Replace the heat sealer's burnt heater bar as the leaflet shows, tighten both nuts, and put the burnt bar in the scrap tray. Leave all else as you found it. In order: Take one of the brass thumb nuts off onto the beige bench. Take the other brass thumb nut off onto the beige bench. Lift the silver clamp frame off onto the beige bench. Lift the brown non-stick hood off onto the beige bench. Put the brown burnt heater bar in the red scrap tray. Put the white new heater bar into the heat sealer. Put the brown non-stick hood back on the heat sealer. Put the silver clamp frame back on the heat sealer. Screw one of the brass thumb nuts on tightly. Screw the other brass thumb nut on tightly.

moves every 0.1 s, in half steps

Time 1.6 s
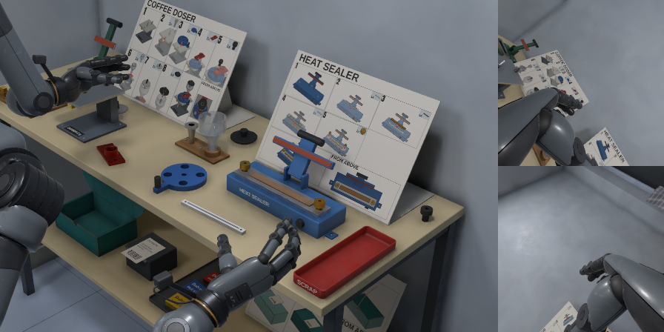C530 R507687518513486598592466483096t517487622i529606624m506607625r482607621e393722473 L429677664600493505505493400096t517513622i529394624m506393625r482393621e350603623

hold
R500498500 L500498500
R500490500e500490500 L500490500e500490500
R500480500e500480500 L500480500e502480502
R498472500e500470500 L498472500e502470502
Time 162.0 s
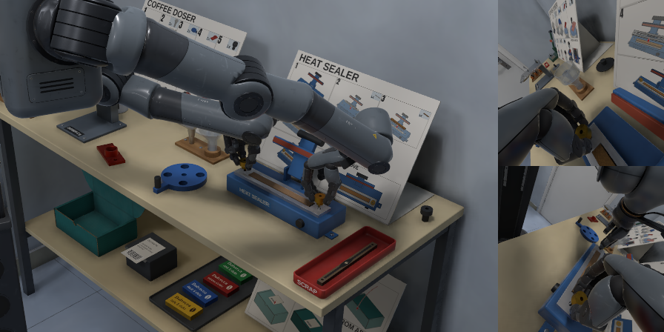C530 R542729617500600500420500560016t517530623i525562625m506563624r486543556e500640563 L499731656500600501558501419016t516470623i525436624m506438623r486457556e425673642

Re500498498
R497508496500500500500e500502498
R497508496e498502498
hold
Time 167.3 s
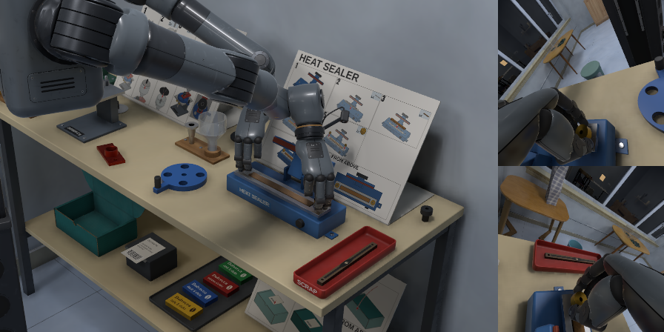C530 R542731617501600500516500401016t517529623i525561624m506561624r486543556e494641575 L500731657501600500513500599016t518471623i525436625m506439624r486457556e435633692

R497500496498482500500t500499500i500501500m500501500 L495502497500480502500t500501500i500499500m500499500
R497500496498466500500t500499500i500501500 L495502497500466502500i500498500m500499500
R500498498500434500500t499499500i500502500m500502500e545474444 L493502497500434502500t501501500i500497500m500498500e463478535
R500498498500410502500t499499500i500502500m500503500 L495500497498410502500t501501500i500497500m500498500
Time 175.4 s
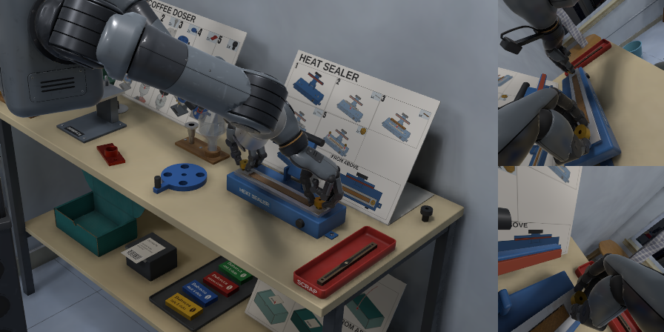C530 R542731617499600500596501471016t517531623i525564624m506563623r487542557e505639545 L499732658501600501418500557016t515469623i525436625m506437624r486457556e413633704

R501500494500522498500 L494502491498522502500
R501500494500522498500 L494502489498522502500
R501500494500522498500 L491502485498522502500e576430481
R501500492498520500500 L491506481498520502500e599418461
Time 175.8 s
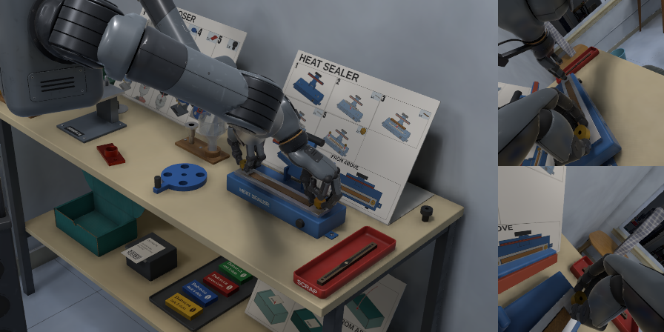C530 R542731617500600500590500456016t517531623i525564624m506563623r487542557e503641548 L500732658500600500428501569016t515470623i525436624m506438624r486457556e426620702

R501500492500520500500 L491506485500518502500
R501500492500522498500 L491502495500520502500t507480494i499509497m500506497
R501500492500524498500e493504521 L491502497501524504500
R501500494500534500500e491506528 L493502495500534502500e538490463
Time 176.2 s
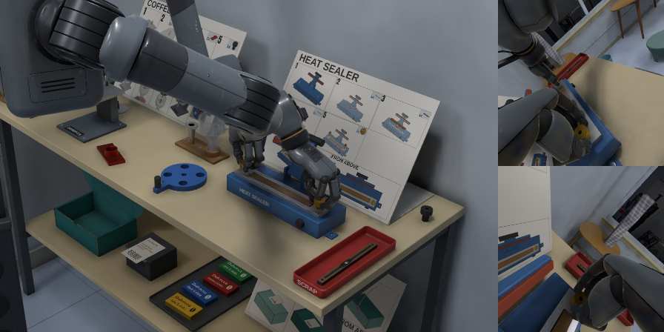C530 R542731617500600501580500439016t517530623i525564624m506563623r487542557e502643552 L500731658501600500442500581016t516470623i525436624m506438623r486457556e445605689

R501500494498546500500 L493500493500544502500
R499500494498550498500 L491502493498550502500
R499500494500554498500 L491502493498554502500e501532496
R501500494500568500500 L491502493498568502500e510540484
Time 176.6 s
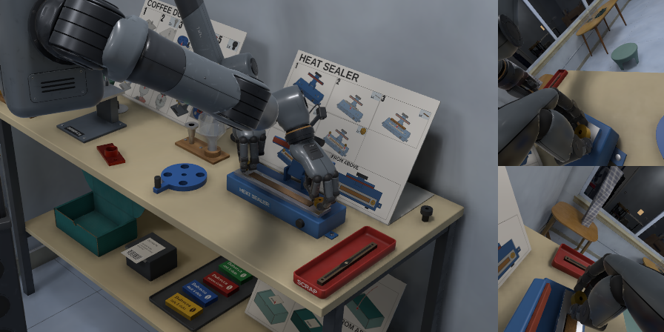C530 R542731617500600500550500413016t517530623i525564624m506563623r487542557e498646561 L501731658501600500477500597016t517470623i525436625m506438623r486457556e448609686

R499500494500584500500 L491502493500584502500e519548470
R497498494500564498500e465496571 L489502494500566502500e516538473
R497498494498528498500 L489502496499530504500
hold
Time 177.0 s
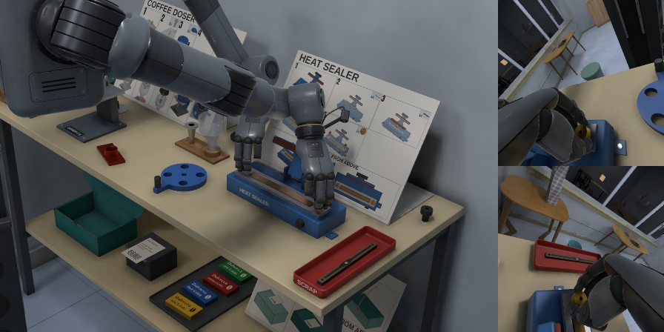C530 R542731617500600500516500401016t516531623i525563624m506563623r487542557e491645574 L501731658500600500514500599016t517470623i525436625m506438623r486457556e451616681

hold
R497500492500496500500t502516495m500496499r500501499 L489502494500498500500t503483495m500506498
R497500492500492500500t501507498i500497499m500498499 L491502493500492500500t501492498i500505499m500503499e490500512
R497498494500482500500t499500500i500501500m500501500r500499500 L491502493500482502500t501500500i500499500m500499500e478504524
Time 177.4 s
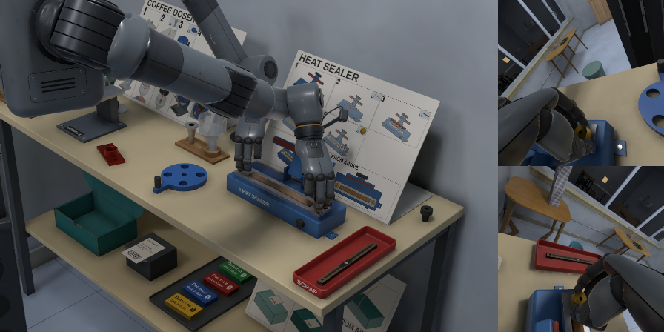C530 R542731617500600500520500402018t517529623i525564624m506563623r486543556e492646573 L501731657500600500509499600017t516471623i525436625m506438623r486457556e450616682

R499500494500466500500t499499500r500499501 L493502493500468502500t501501500e468506536
R501500496500434500500t499499500i500502500m500502500 L493502493500436500500t501501500i500498500m500498500e443508560
R501500496498406500500t499499500i500503500m500503500e550480412 L499500492500406500500t501500500i500497500m500498500e415510573
R497500494498392500500t499498499i500504500m500504500 L503496495500392498500t501502500i500495500m500496500e408514570
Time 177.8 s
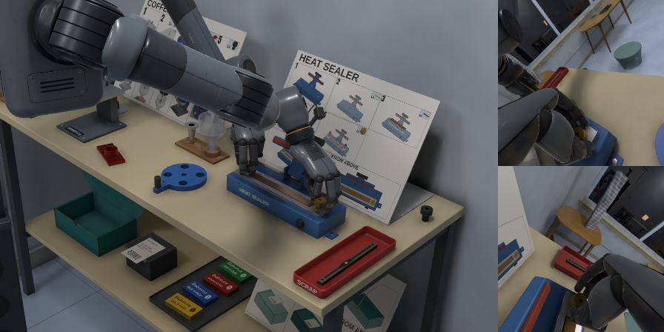C530 R542731617501600500568499427024t517526624i525566624m506566623r487542557e499644560 L500732657499600501457499590023t517474623i525433625m506435623r486457556e439618694

R497502494498390500500t499494500i501506501m500506501r500499504 L503496495500388498500t500506500i501493500m500492500r500502504
R501500496500388502500t500494500m500505501r500498506e536454415 L501498496500388498500t500507500m500493501r500503506
R502500498500386502500t501496500i500504500m500504501r500498506 L502498498502388500500t500504500r500502508
R500500500500388502500i500502500r500499505 L501496504502390500500
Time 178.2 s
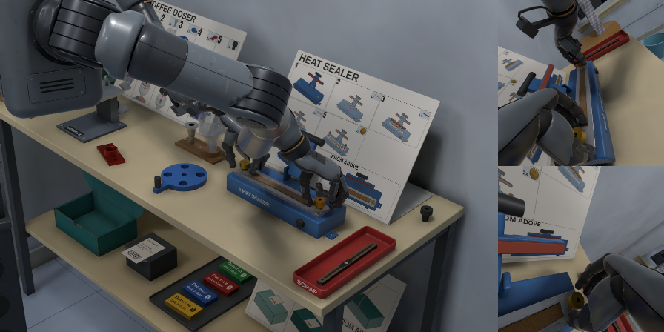C530 R543731616501600499600499501035t517520623i526572624m506572624r487540563e507635542 L499732656499600500404499528036t517480623i526427625m506427624r487460563e419628703

R498502500500388502500r500500504e516456438 L501496506502390498500r500500504e445586485
R498500500500388502500m500501500 L501498504502388498500
R498500500500388502500 L502500502502386500500e505574459
R498502498500388502500 L502500500502386500500r500500501
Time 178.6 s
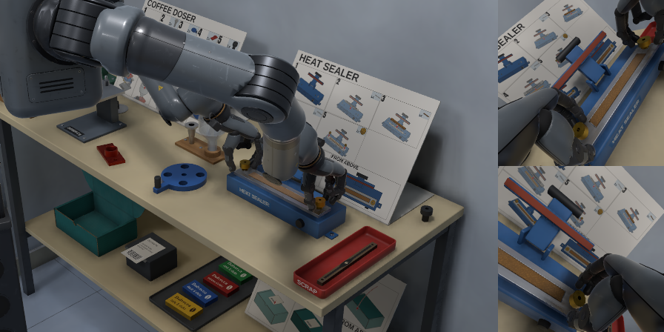C530 R542731617501600499566500575036t517520623i526573625m506573624r487540567e509627532 L499732657499600499415499448036t517480623i526427625m506427624r487460566e412645698

R498500500500388502500 L502500500502388500500e534570435
R498500500500388502500 L500500502502390500500
R498498500500388502500 L500500502502390500500e543558418
R498498500498390502500 L500500500500388502500
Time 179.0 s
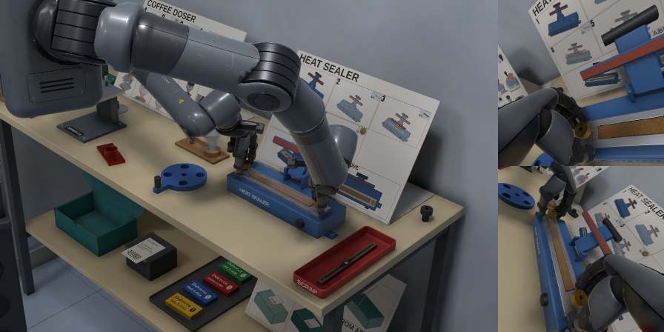C530 R542731617501600500489500599036t517520623i526573625m506573624r487540567e510624537 L499732657500600499481499402036t517480623i526427625m506427624r487460567e419660683

R498498500498394502500 L502498500500394502500
R498498500498420502500 L500498498502420502500e536522435
R498498500498450502500 L500498500502448502500
R496498501498464500500 L500498502502464502500
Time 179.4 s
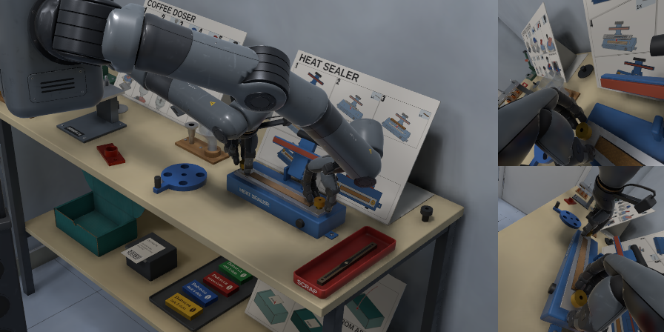C530 R542731617500600500443500582036t517520623i526573625m506573624r487540567e507631552 L499732656500600500530500405036t517480623i526427625m506427624r487460567e426665669

R496500501498468500500 L498500500500468500500
R500500500498468500500 L500500500500468500500
R501504494498468500500e461554545 L502500500500468500500
R498500498500472500500 L502498500500472500500
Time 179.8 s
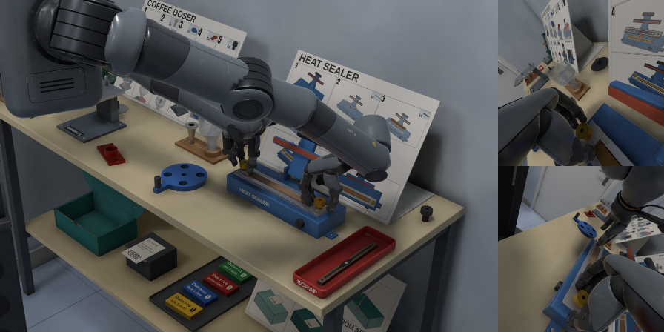C530 R542732616500600500423501564036t517520623i526573625m506573624r487540567e501640560 L499732656500600500555500417036t517480623i526427625m506427624r487460567e429666663

R495492509502484500500e469538523 L500498500500484500500
Re487516508
hold
hold
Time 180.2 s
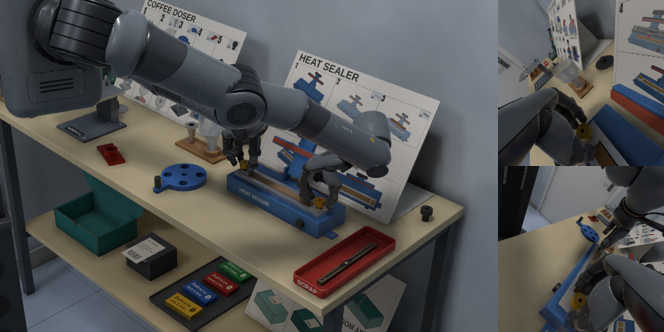C530 R541731617500600500420500560036t517520623i526573625m506573624r487540567e497645563 L499732656500600500559500419036t517480623i526427625m506427624r487460567e430666662

hold
Ri500499500 Li500501500m500501500
Rt500506500i499494500m500494500 Lt500494500i499506500m500506500
Rt500511500i499488500m500489500 Lt500489500i499512500m500511500
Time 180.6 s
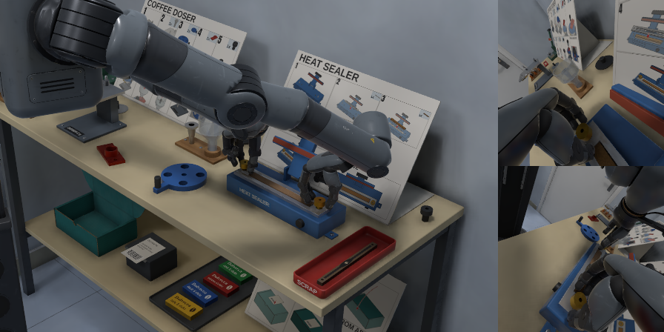C530 R541731617500600500420500561030t517523623i526569625m506570624r487540567e497645563 L499732656500600500559500419029t517477623i526431625m506431624r487460567e430666662

Ri499490500m500489500 Lt500492500i499508500m500507500
Rt500504501m500495500 Lt500495499i500502499m500502499r500500499
Rt500500499i500499500m500501500 Lt501490497i500504498m500502498r500500497
Rt501508497i500495498m500498498r500500498 Lt502483494i499508497m500506497
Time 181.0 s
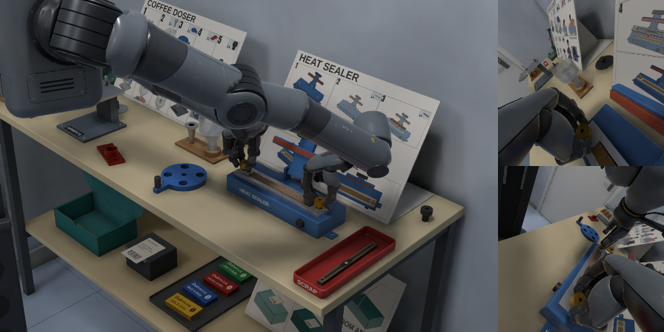C530 R542731617501600500420500561021t517526624i525563625m506563624r487540567e497645563 L499732656500600500559500419018t517470623i525434624m506437623r487460565e430666662

Rt502517495i499492497m500494497r500500497 L500500500i499509497r500500497
Rt502520494i499490496m500492496 Lt501484495i499512497m500506498r500500497
R499500504500508500500m500494498r500500497e480528503 L498498502500510500500r500500497
R501500504500514500500i499489497m500493498r500500497e469538509 L498500502500524500500r500500497
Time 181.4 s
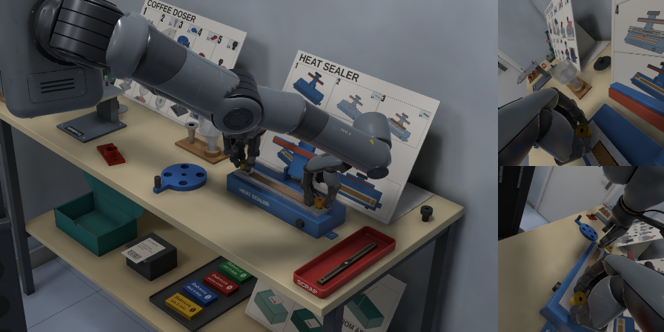C530 R542731617500600500423500564017t516528623i525562624m506561623r487540563e496647563 L499732656500600500554500416015t516469622i525434624m506440622r487460561e430666662

R500500500500510500500t502517495i499490497m500494498r500500497 L498500500500534500500i499512497r500500497
Rt503519495i499489497m500493498r500500497 L498500500500536500500t502490498i499509498m500502500
Rt502515496i499491497m500495498r500500497 L500500500500534500500t502489497r500499498
R500502500500502500500 L500500500500532500500t503487496i499510497m500503499r500499498e489492528
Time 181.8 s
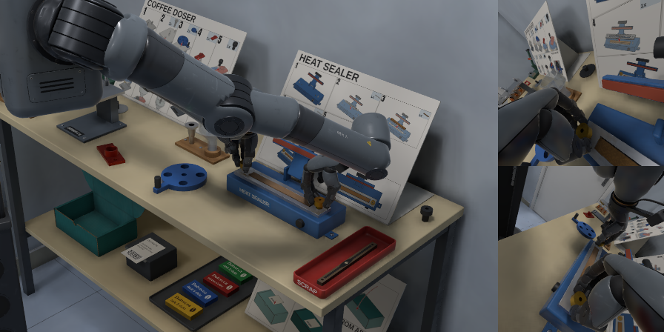C530 R542731617500600500425500566017t517529623i525563625m506561624r487540559e493650564 L499732657500600500533500406016t517469623i525434625m506439623r487459559e426666668

Rt502517495i499490497m500494498r500501498 L500500500500518500500t502486496i499511497m500504498
Rt503519494i499489496m500493497 L500500500500506500500t502485496i499512497m500505498r500499499
Rr500501499
Rr500501499 Lr500498499
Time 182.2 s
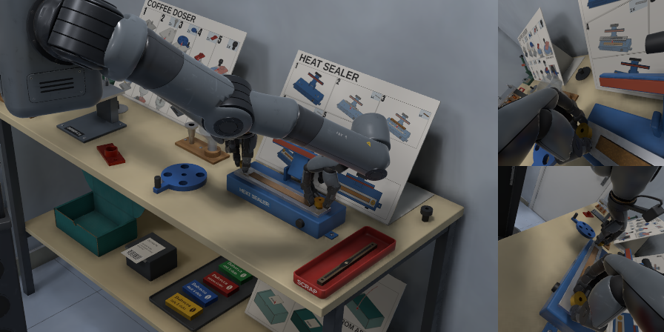C530 R542731617500600500425500566017t517529623i525562624m506561623r487541557e493650564 L499732657500600500525501403015t517469623i525434625m506440623r487458557e426665670

Ri499489497r500501499
L502500500e486520478
Le474538456
L502500500500500498500t503484495i499512496m500505498e473540446
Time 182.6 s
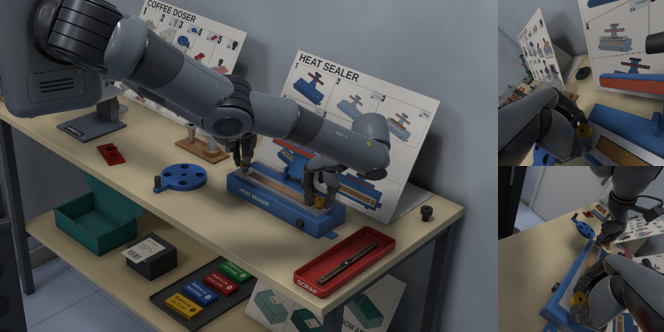C530 R542731617500600500425500566017t517529623i525563625m506561623r487542557e493650564 L499732657499600500525500403015t516469623i525434625m506440623r486457556e423669665

L502500502t503482494i499513496m500506498e474536442
Le479530437
L502498502e483526434
L503498504m500506497e487520433
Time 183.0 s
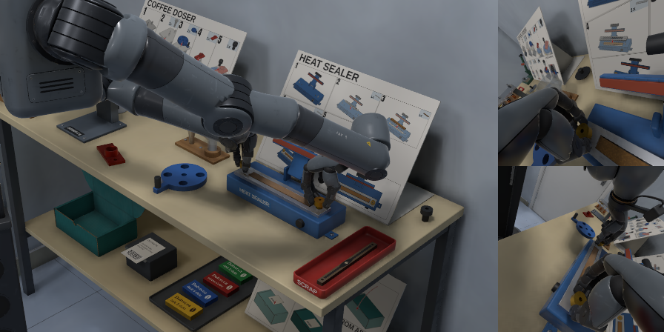C530 R542731617500600500425500566017t517529623i525563625m506561623r487542557e493650565 L498732656499600499525499403015t516469623i525435625m506440623r486457556e418676652

Lt503484495i499512497m500505498e490514439
Lt504482494i499513496m500506497
hold
R500502502
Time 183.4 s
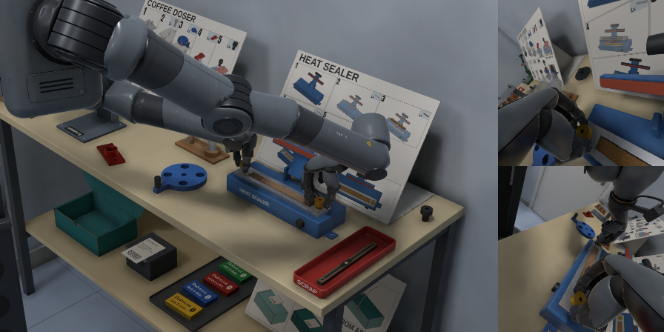C530 R542731617500600500425500566017t517529623i525563625m506561623r487542557e493650565 L498732656499600499525499403015t516469623i525435625m506440623r486457556e416677644

L503498504502500500500i499512496
hold
hold
hold
hold
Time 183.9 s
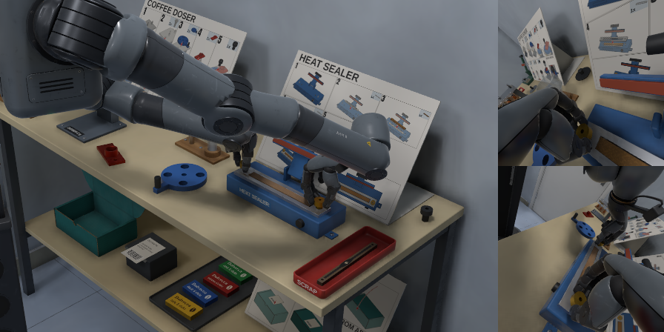C530 R542731617500600500425500566017t517529623i525563625m506561623r487542557e493650565 L498732656499600500525500403015t516470623i525435625m506441623r486457556e416677644

Re505492505
R500504498
R496514490497508505500e530476473 L502498502500506500500
R497506496498516502500e554456438 L502498502502516500500
